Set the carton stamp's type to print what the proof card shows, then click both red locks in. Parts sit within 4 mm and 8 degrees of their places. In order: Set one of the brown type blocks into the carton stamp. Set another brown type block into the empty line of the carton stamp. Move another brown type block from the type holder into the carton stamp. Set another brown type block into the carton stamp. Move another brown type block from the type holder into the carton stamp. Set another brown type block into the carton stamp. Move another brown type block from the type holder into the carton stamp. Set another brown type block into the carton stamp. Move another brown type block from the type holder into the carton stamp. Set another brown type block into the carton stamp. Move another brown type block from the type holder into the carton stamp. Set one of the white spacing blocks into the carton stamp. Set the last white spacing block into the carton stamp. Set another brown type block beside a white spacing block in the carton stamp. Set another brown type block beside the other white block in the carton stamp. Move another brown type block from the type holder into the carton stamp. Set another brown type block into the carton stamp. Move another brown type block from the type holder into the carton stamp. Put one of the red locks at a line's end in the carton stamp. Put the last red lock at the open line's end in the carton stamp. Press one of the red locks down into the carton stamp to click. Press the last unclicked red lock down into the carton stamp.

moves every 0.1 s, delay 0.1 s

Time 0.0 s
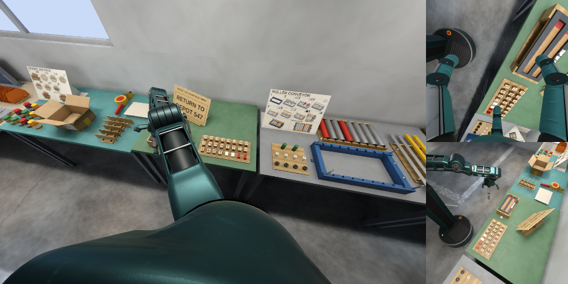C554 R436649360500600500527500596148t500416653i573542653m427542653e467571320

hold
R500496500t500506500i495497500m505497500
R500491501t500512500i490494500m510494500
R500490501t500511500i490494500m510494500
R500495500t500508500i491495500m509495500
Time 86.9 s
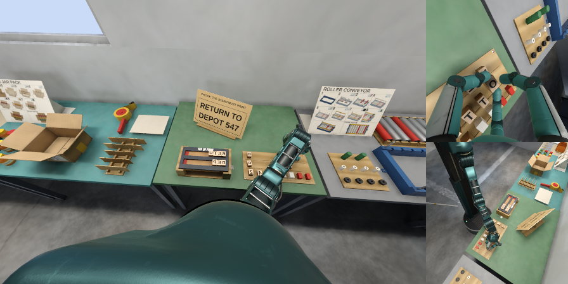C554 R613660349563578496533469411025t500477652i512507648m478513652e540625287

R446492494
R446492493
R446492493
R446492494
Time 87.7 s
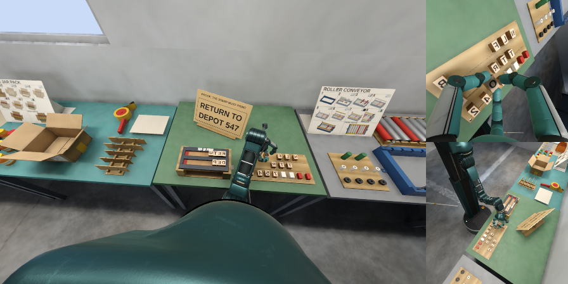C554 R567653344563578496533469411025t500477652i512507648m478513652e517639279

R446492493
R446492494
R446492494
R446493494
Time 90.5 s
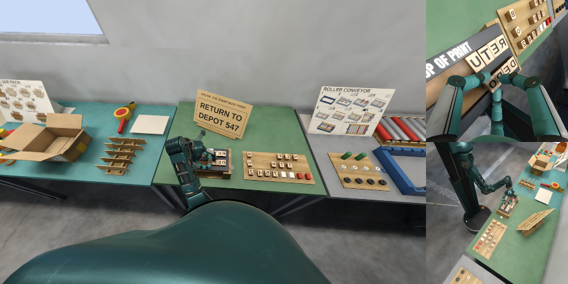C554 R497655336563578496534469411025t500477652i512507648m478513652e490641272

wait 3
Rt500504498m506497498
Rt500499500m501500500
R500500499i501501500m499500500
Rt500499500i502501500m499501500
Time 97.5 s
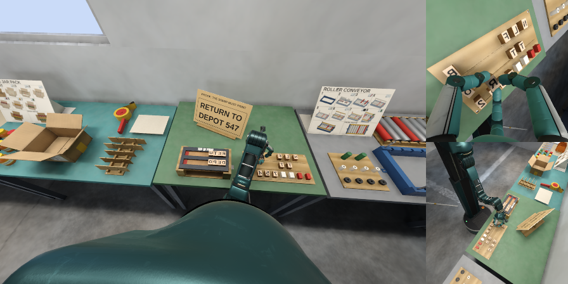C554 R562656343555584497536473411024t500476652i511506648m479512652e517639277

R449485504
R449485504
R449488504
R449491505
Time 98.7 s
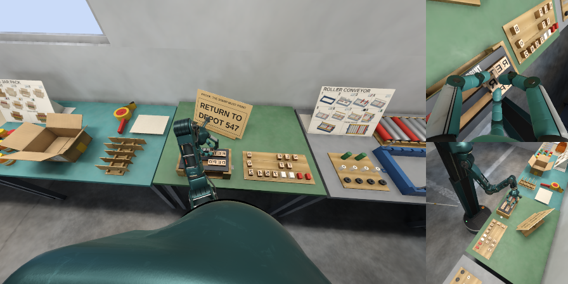C554 R497647348555584496536472411024t500476652i511506648m479512652e488635285

R495513500
R500508499
hold
hold
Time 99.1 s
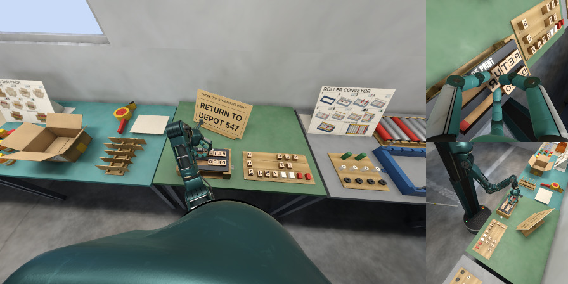C554 R491651349555584496536472411024t500476652i511506648m479512652e486635284

hold
hold
R500502501501500501500
R501504501
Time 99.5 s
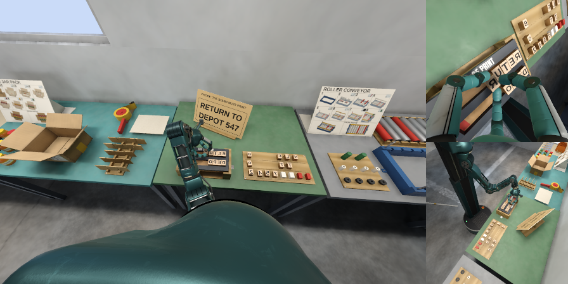C554 R491652349554584496536473411024t500476652i511506648m479512652e487635284

R501505500
R501505499
R501505500
R502505500
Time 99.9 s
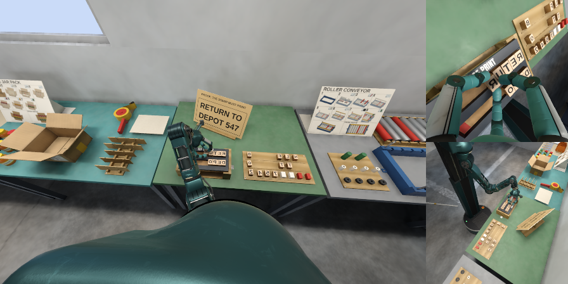C554 R492653349554584497536474411024t500476652i511506648m479512652e487636283

R502505500
R502503500
R502501500
hold
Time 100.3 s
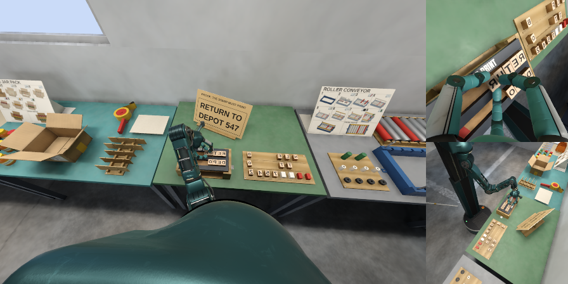C554 R492655349554584497536474411024t500476652i511506648m479512652e488637282

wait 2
Rt500504498m505497498
Rt500501500m501500500
Rt500499500i501501500m499500500
Rt500498500i502501500m499501500
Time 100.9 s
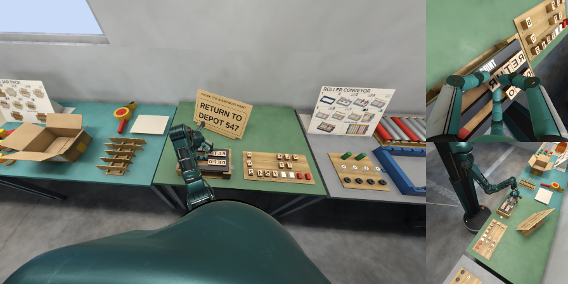C554 R493655349554584497536474411025t500476652i511506648m478513652e488637282

Ri503502500m499501499
Rt500498500m498501500
hold
Ri504502501
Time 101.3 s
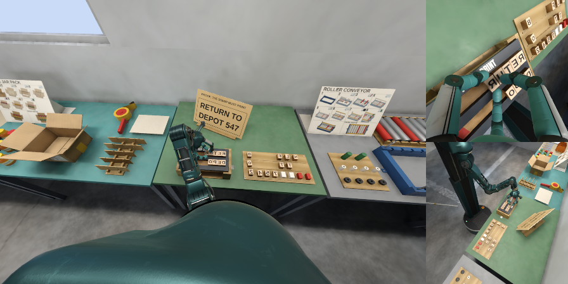C554 R493655349554584497536474411030t500473652i514508648m476514652e488637282

Ri507504503
R501499500t500499500i508505504
R501495500i507504503
R501487500
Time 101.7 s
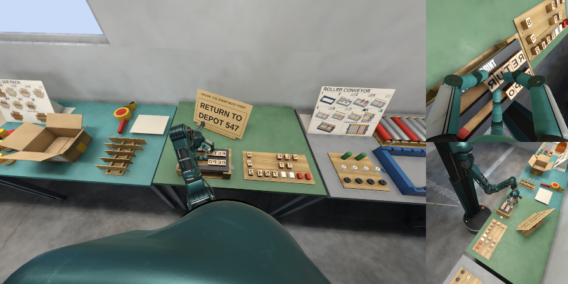C554 R493655349554584497536474411036t500472652i520511650m475514652e488637282

R510483499i503501501
R528486498
R543492496
R551496496
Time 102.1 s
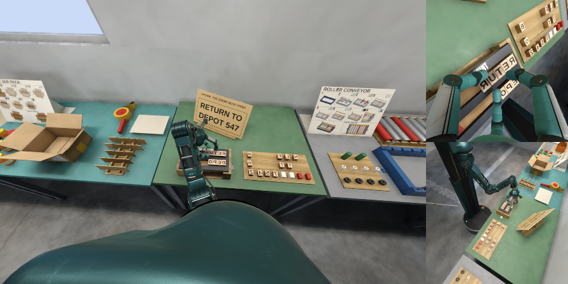C554 R498650348554584497536474411040t500472652i524514652m475514652e490636284

R554499496
R554500495
R554501495500501499500
R554503496
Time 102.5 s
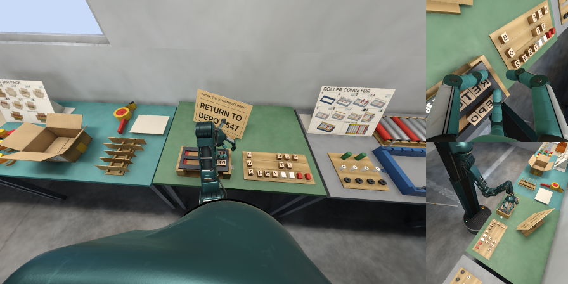C554 R520649347553585497536474411040t500472652i524514652m475514652e500638282

R554506496
R553508496
R553510496
R552511496
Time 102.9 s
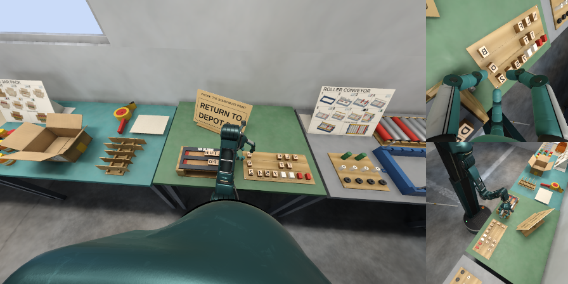C554 R543651345554584496535474410040t500472652i524514652m475514652e509639280

R552511496
R553510496
R553510496
R553511496500500499500
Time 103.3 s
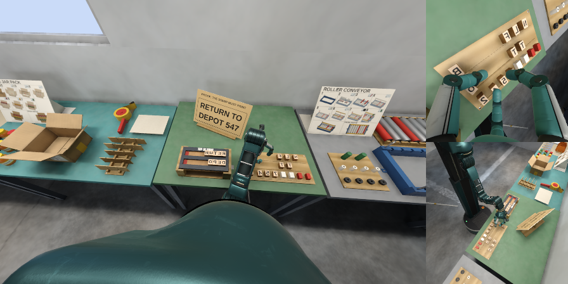C554 R566656343554584496535473410040t500472652i524514652m475514652e519638279

R553511495
R553511496
R551511496
R549510496
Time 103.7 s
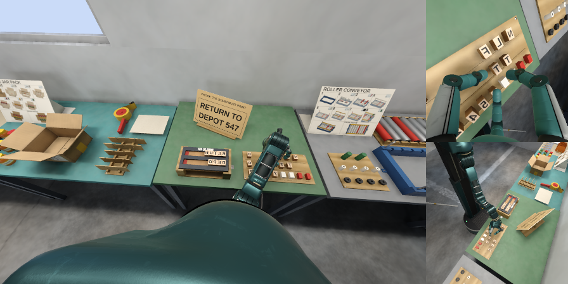C554 R588660341554584496535473410040t500472652i524514652m475514652e528635279

R540510496
R525511498
R512510499
hold
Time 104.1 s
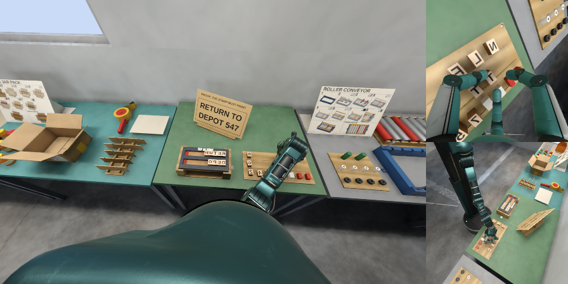C554 R604665340554584496535473410040t500472652i524514652m475514652e537631280

hold
hold
hold
R501504499500499500500
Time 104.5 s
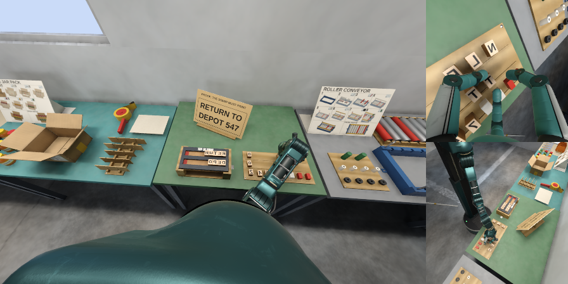C554 R606666340554584496535473410040t500472652i524514652m475514652e537631280

R502508498
R502511497500499500500
R501511499
R500509500
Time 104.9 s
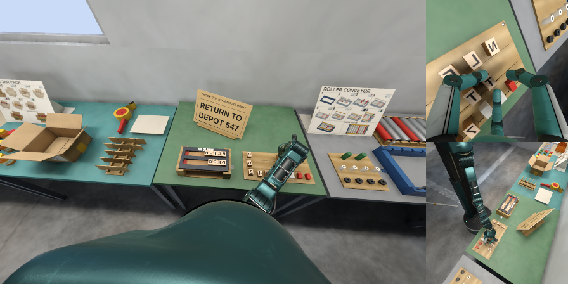C554 R606670339554584497536473411040t500472652i524514652m475514652e537632279

R500505500
R500502500
hold
hold
Rt500503500i498499500m502499500
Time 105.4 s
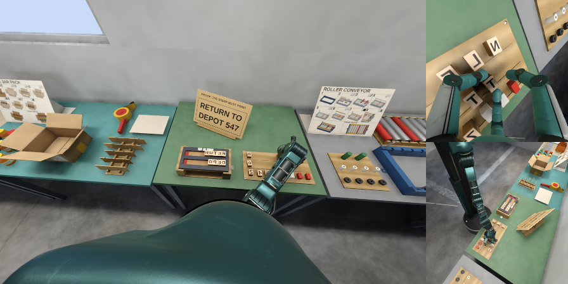C554 R607672339555584497536473411040t500472652i524514652m475514652e537632278

Rt500505500i496498500m504498500
Rt500505500
Rt500504500i496498500m504498500
Rt500502499i498499499m504498499
Rt500505497i494497497m508496496
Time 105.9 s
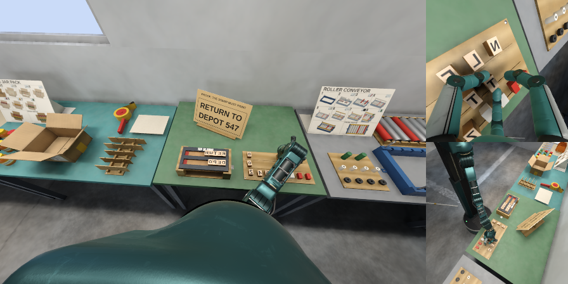C554 R607672339554584497536473411033t500475653i521512652m477513653e537632278

Rt500508496i492495495m511494494
Ri493496497m510494495
Rt500509497m510494496
hold
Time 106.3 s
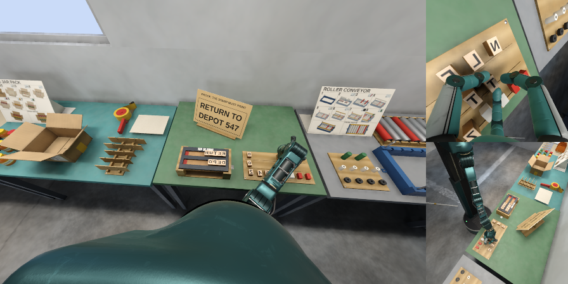C554 R606672339554584497536473411026t500476652i513508648m479512651e537632278

R500498500
R500490500
R498481500
R485476500
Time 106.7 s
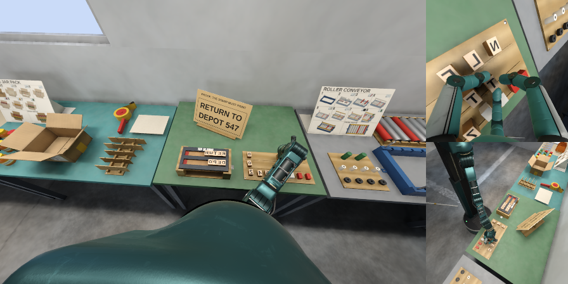C554 R606670339554584497536473411024t500476652i512507648m479512652e537632279

R468476499
R454481498
R447485498
R444489499
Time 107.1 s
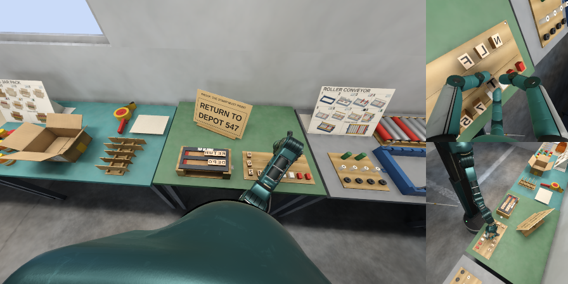C554 R595661339555584498537474411024t500476652i512507648m479512652e531635278

R443489499
R444489498
R444489498
R443489499
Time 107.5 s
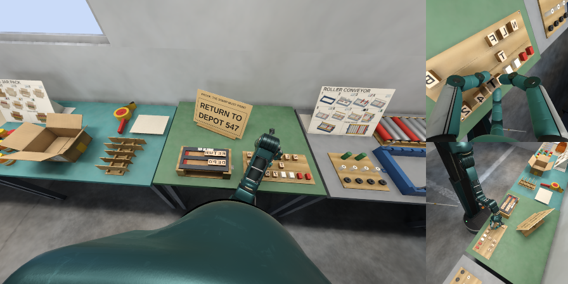C554 R571656338555584498537474411024t500476652i512507648m479512652e520639275

R443488499499501500500
R444489498
R444489499
R444490499
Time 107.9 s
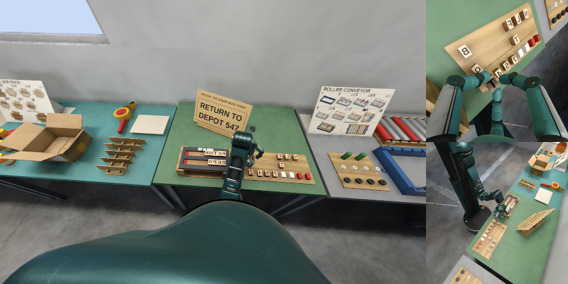C554 R547651337555583497536473411024t500476652i512507648m479512652e511641275

R444492499
R443495498
R443498498
R443499499
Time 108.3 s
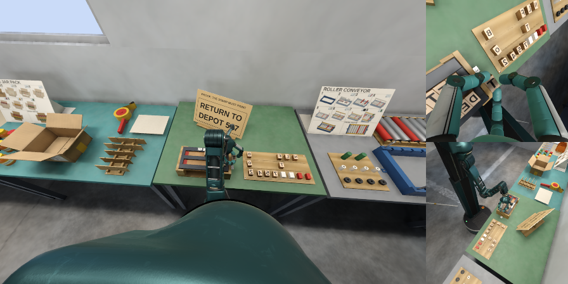C554 R523648337555583497536473411024t500477652i512507648m479512652e501641276

R444500499
R445500499
R450501499
R467508499
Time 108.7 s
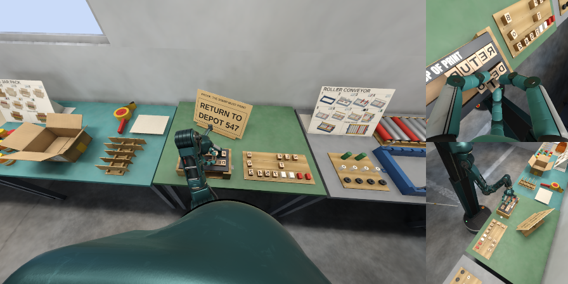C554 R500647336555583496536473411024t500477652i512507648m479512652e491639277

R486514499
R497511500
R500505500500500501500
R500501500
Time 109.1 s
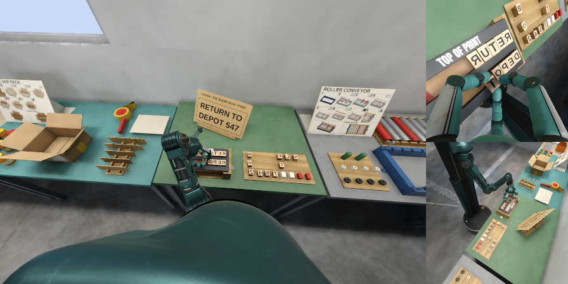C554 R491651336555583496536472411024t500477652i512507648m479512652e487639276

hold
hold
R501501500500500501500
R502503500
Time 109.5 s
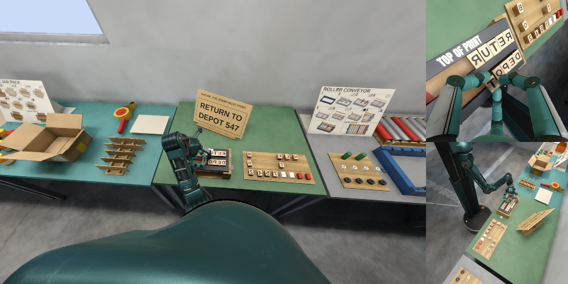C554 R490652336554584496536473411024t500477652i512507648m479512652e488640276

R503504500
R502505500
R502505500
R502505500
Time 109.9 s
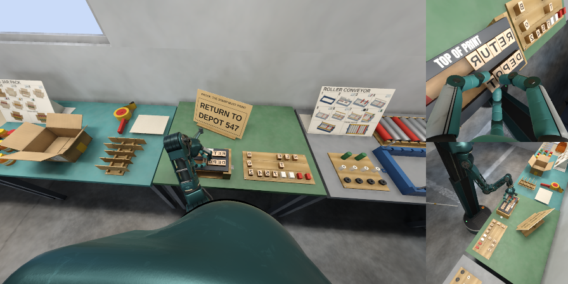C554 R491653336554584496536473411024t500477652i512507648m479512652e488640275

R502505500
R502505499
R502503499
hold
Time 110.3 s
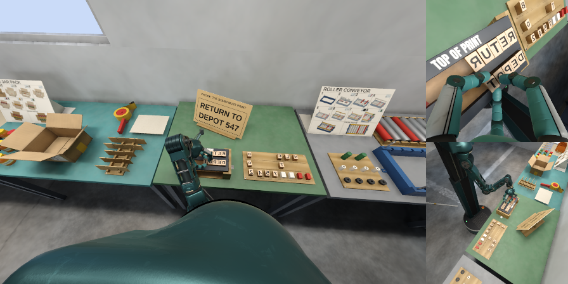C554 R492655336554584496536473411024t500476652i512507648m479512652e489641273

R501500500
hold
hold
hold
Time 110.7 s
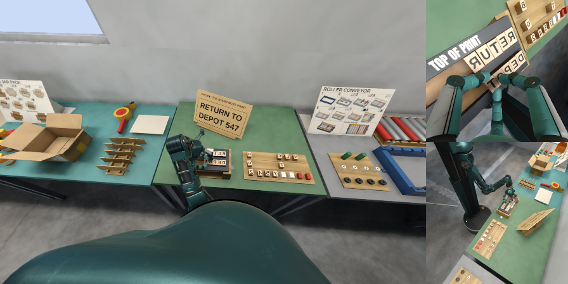C554 R492656336554584496536473411024t500476652i512507648m479512652e489641273

Rt500504499m505497498
Rt500499500m501500500
Ri501501500m499500500
Rt500499500i502501500m499501500
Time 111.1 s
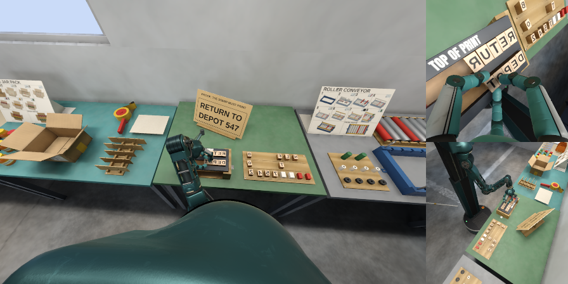C554 R492655336554584496536473411026t500475652i512507648m478513652e489641273

Rt500498500i503502501m498501500
Rt500498500m498501500
Ri502501500
hold
Rm501500500
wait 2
R500499499
R500494499
R501486499i504502502
